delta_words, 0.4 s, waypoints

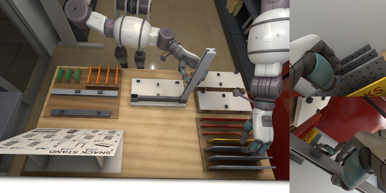R 237 566 381, -3 -3 -100, 100 2 -3, 23, tips 21 37 153, 29 80 154, 5 80 154. L 445 646 121, -1 95 -32, 1 32 95, 15, tips 22 -40 153, 30 -76 155, 6 -76 154. Base. Camera 1639, 4 89 46, 100 -4 0

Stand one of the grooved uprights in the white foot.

R down 9 tipaway 0 close 15t502527490i500482494m501490496 L up 1 close 1t500500500i500500500m500500500 B500500500
